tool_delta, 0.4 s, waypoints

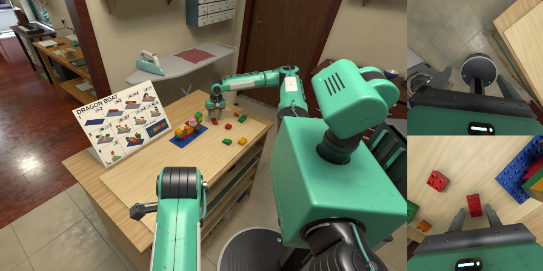R 87 752 1056, 0 100 -1, -97 0 -22, 50. L -34 539 242, 0 100 0, 0 0 100, 110. Base. Camera 792, 2 65 76, 100 -3 0

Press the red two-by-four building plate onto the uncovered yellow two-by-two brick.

R501501504 L500500500500500500500 B500500500
